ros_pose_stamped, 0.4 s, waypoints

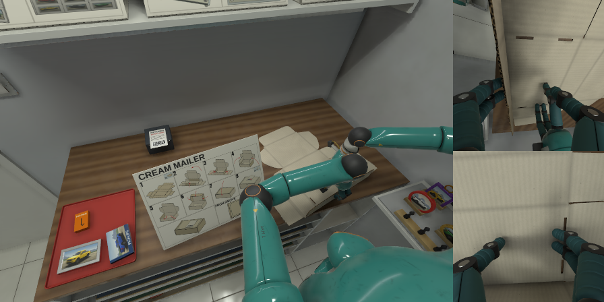R 470 -290 860, 8 0 -100, 22 -97 2, 76, tips 0 -48 146, 12 46 147, -12 46 147. L 387 -205 915, 23 -27 -93, 96 24 17, 73, tips 0 44 145, 12 -46 147, -12 -45 147. Base. Camera 105 315 1605, 62 -20 -76, -29 -96 1
right_pose: {position: {x: 0.4703, y: -0.2899, z: 0.8597}, orientation: {x: 0.993, y: 0.112, z: 0.039, w: 0.004}}
right_gripper: {position: 0.0765}
right_thumb: {thumb_x: 0.0000, thumb_y: -0.0475, thumb_z: 0.1458}
right_index: {index_x: 0.0115, index_y: 0.0460, index_z: 0.1467}
right_middle: {middle_x: -0.0115, middle_y: 0.0461, middle_z: 0.1466}
left_pose: {position: {x: 0.3873, y: -0.2046, z: 0.9147}, orientation: {x: 0.614, y: 0.768, z: -0.033, w: 0.180}}
left_gripper: {position: 0.0727}
left_thumb: {thumb_x: 0.0000, thumb_y: 0.0443, thumb_z: 0.1450}
left_index: {index_x: 0.0115, index_y: -0.0456, index_z: 0.1467}
left_middle: {middle_x: -0.0115, middle_y: -0.0453, middle_z: 0.1467}
base: {forward: 0.0000, left: 0.0000, turn_left: 0.000}

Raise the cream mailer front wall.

right_pose: {position: {x: 0.4699, y: -0.2897, z: 0.8434}, orientation: {x: 0.993, y: 0.114, z: 0.040, w: 0.000}}
right_gripper: {position: 0.0782}
right_thumb: {thumb_x: 0.0000, thumb_y: -0.0503, thumb_z: 0.1456}
right_index: {index_x: 0.0115, index_y: 0.0466, index_z: 0.1467}
right_middle: {middle_x: -0.0115, middle_y: 0.0450, middle_z: 0.1480}
left_pose: {position: {x: 0.4237, y: -0.1950, z: 0.9067}, orientation: {x: 0.613, y: 0.768, z: -0.033, w: 0.179}}
left_gripper: {position: 0.0577}
left_thumb: {thumb_x: 0.0000, thumb_y: 0.0438, thumb_z: 0.1451}
left_index: {index_x: 0.0115, index_y: -0.0369, index_z: 0.1468}
left_middle: {middle_x: -0.0115, middle_y: -0.0397, middle_z: 0.1468}
base: {forward: 0.0006, left: -0.0005, turn_left: 0.000}
